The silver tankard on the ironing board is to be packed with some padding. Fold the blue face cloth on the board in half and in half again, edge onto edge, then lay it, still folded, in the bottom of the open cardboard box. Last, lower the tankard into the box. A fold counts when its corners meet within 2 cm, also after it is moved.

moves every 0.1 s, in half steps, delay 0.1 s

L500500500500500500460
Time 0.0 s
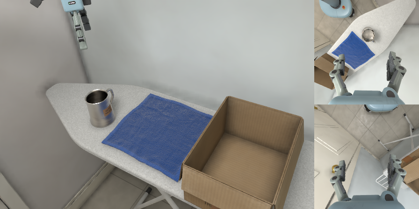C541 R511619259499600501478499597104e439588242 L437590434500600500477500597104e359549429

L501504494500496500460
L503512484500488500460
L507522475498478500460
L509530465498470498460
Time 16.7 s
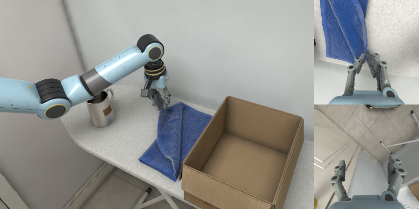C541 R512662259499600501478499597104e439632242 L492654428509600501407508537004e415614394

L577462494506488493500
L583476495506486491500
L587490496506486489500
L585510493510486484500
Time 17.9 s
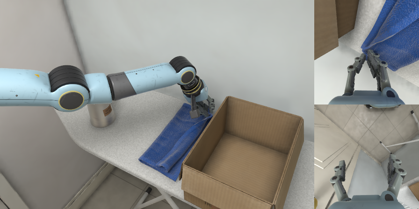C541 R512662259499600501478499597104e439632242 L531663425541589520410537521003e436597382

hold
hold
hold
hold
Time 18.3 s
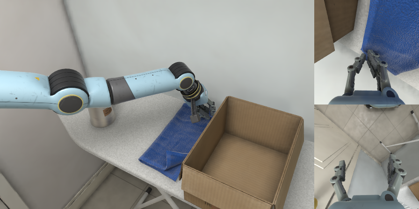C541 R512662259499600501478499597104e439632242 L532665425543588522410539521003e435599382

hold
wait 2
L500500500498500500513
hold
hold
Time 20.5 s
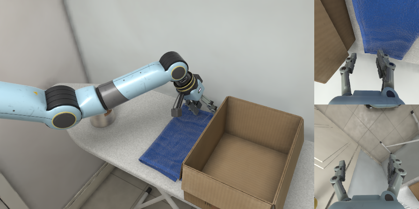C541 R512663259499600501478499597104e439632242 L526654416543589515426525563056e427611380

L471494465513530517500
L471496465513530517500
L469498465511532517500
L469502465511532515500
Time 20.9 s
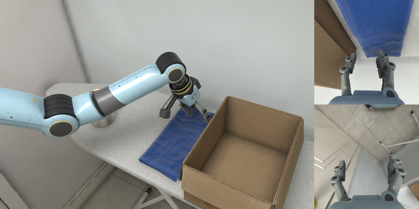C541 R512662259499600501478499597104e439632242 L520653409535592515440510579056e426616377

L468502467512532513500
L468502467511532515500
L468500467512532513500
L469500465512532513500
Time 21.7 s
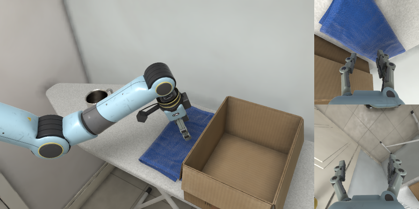C541 R512663259499600501478499597104e439632242 L507653395525595517484487598056e420625367

L466504466510532510500
L466504466510534510500
L468504467510534510500
L468504467510534510500
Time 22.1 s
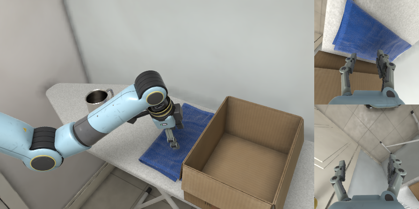C541 R512662259499600501478499597104e439632242 L500653387522596518509480597056e415629361

L468502467510532510500
L468500467508532510500
L468500467508532510500
L471500471509530508500
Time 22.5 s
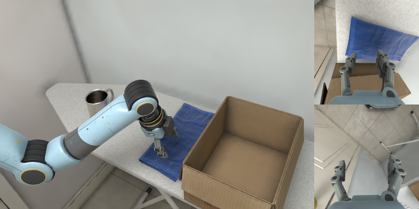C541 R512662259499600501478499597104e439632242 L493654380520596520534474590056e411633353

L476500477507524508500
L485500485503516505500
L493498492
hold
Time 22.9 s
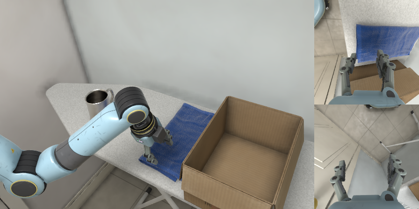C541 R512662259499600501478499597104e439632242 L488654375520596520551472581056e408635347

hold
L508504520493500505466
L516510542487500512500
L519520557480500518500
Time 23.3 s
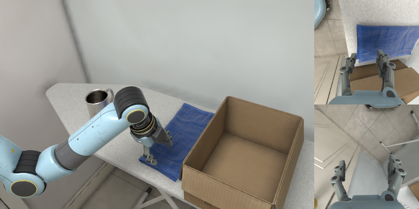C541 R512662259499600501478499597104e439632242 L489654376518597519552474581054e409635350

L518528559477500520500
L513528546480500518500
L506528528485500513500
L503530515492500509500
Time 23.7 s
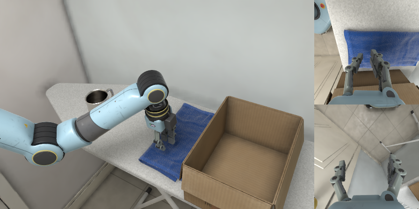C541 R512662259500600501478499597104e439632242 L492659388505600504554494584022e416628367

L502532509
L503532505
L500530502
L500518500
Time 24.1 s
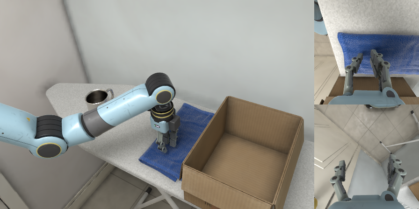C541 R512663259499600501478499597104e439632242 L493666390500600500554499584022e417626369

hold
hold
hold
L498500500
L498504500
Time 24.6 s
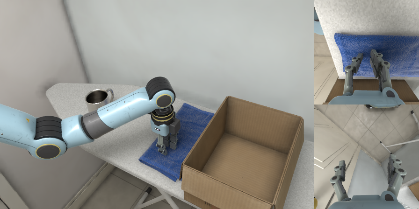C541 R512662259499600501478499597104e439632242 L493668390501600501554499584022e417626369

L500508500
L500508500
L500508500
L500510500
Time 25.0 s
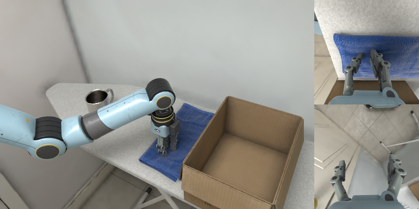C541 R512662259499600501478499597104e439632242 L493670390501600501554499584022e417627369

L500498500
hold
hold
hold
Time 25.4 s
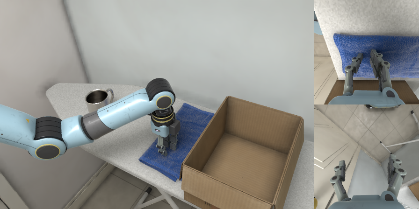C541 R512663259499600501478499597104e439632242 L493669390501600501554499584022e417627369

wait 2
L495500503
L491500506
L488500510
L488500510
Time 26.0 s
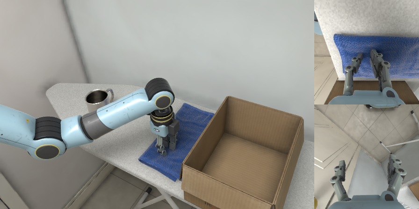C541 R512663259499600501478499597104e439632242 L492669390501600501554499584022e416627369

L492500507
L498498502
L498478498
L497456493503500496534
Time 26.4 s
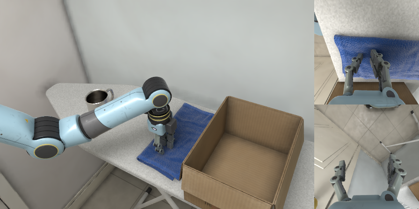C541 R512662259499600501478499597104e439632242 L490669392501600501554499584022e415628370

L497444483508500489500
L496446471513500484500
L494460450518500481500
L493476435522500482500
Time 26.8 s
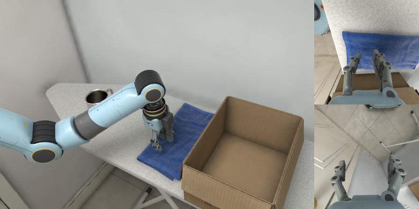C541 R512662259499600501478499597104e439632242 L490659388508599506554490584040e413630367

L491496437519500488500
L492508451514500493500
L495510474509500498500
L498504491
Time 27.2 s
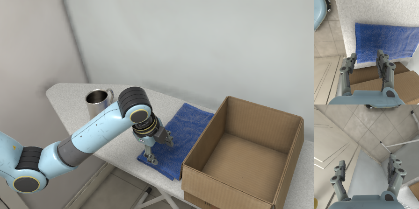C541 R512663259499600501478499597104e439632242 L488657376518596519552474581056e408635349

hold
hold
L509496516495500503466
L519490535491500506500
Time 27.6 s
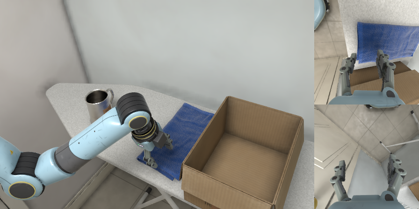C541 R512662259499600501478499597104e439632242 L488657375518596521552473581056e407636347

L529490557485500511500
L535496569481500514500
L534510571478500516500
L530522561480500516500
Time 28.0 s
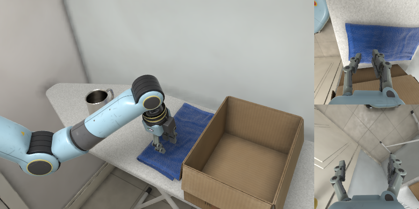C541 R512662259499600501478499597104e439632242 L494656386510599511554485583024e416629362

L519528545485500511500
L511526527492500507500
L505528513
L505530505
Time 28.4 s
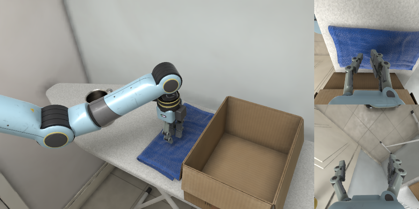C541 R512663259499600501478499597104e439632242 L498662396501600500554500584022e423620373

L502530502500500500500
L500526500
L500516498
L500506498
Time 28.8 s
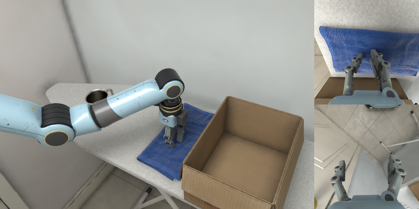C541 R512662259499600501478499597104e439632242 L499668397500600500554500584022e423620373

hold
hold
L500502500
L500504500
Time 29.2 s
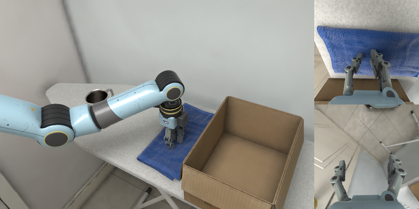C541 R512662259499600501478499597104e439632242 L499668396500600500554500584022e423620373

L500508500
L500508500
L500510500
L500500500
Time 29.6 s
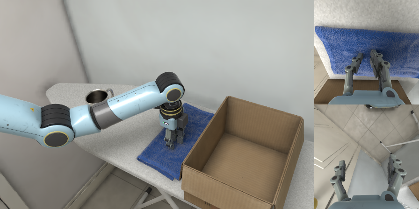C541 R512662259499600501478499597104e439632242 L499670396500600500554500584022e423620373

hold
L500500500
hold
hold
hold
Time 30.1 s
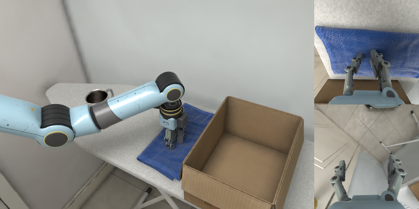C541 R512662259499600501478499597104e439632242 L499669396500600500554500584022e423620373

L495500503
L492500507
L490502508
L490502508
L490500508
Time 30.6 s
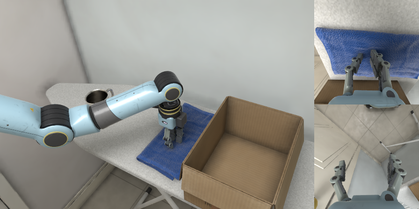C541 R512662259499600501478499597104e439632242 L498669397501600500554500584022e422621374

L490500508
hold
L498498502
L498482498500500498500
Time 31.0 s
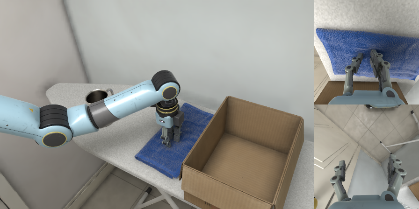C541 R512662259499600501478499597104e439632242 L496669399500600500554500584022e420622375

L497464495501500496534
L492454488503502495500
L488452477508502491500
L480456457513504486500
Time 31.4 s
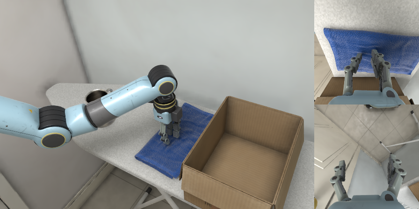C541 R512662259499600501478499597104e439632242 L495663398503600501555497584032e419623375

L471462443518504481500
L463480433518506483500
L463498433517504489500
L470510447513504495500
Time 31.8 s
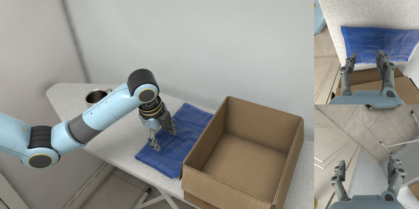C541 R512662259499600501478499597104e439632242 L490655387515598513556481580056e410632363

L479512463509502498500
L490508481
L497504493
hold
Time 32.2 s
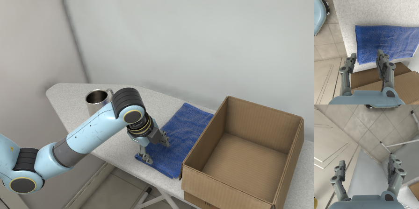C541 R512662259499600501478499597104e439632242 L485657378518596519557474578056e405637351

hold
L499520496501502504500
L499542494500502508500
L499546496498500508500
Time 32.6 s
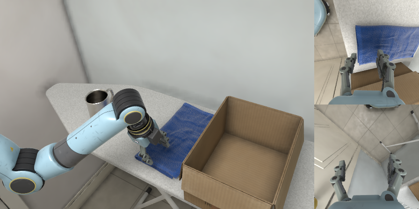C541 R512662259499600501478499597104e439632242 L485659378517597519558474578056e405637351

L498538498
L498532498
L498528498
L500516500
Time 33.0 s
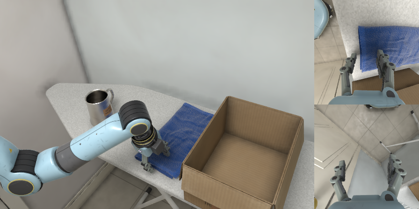C541 R512662259499600501478499597104e439632242 L485668377514597518558477578056e403638350

hold
hold
L500502502500500500488
L503504505
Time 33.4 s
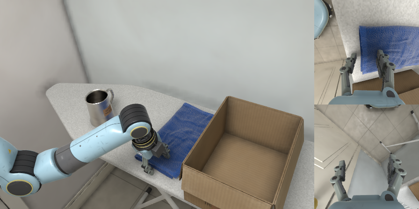C541 R512662259499600501478499597104e439632242 L485670377514597518558477578056e403638350

L506504509502500500477
L509502514
L510500512500500498490
L508498512500500498490
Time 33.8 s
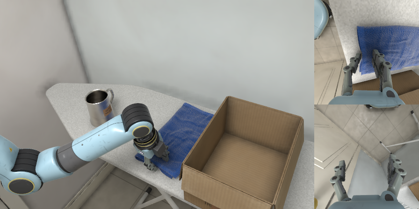C541 R512663259499600501478499597104e439632242 L486670379513597518559477578032e404637351

L508498510500500500490
L508498510500500500490
L508498510500500500491
L505500507500500500494
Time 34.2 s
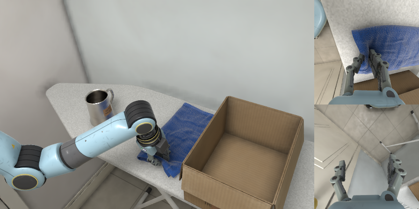C541 R512662259499600501478499597104e439632242 L488670381514597518558477578013e405636354

L501500504500500500495
hold
hold
L503476505500500498500
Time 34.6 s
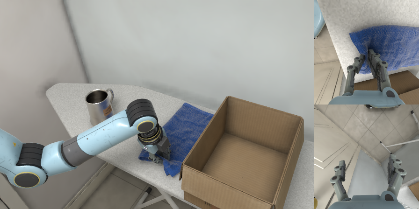C541 R512662259499600501478499597104e439632242 L488670382513597518558477578007e406636355

L508450510
L515430517498500498500
L521422525496500499500
L529424539494502499500
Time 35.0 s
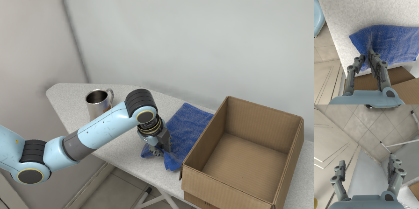C541 R512662259499600501478499597104e439632242 L490661384515597518558476578007e409634357

L537432549492502500500
L543446556491500502500
L550458562489500504500
L553474566489500506500
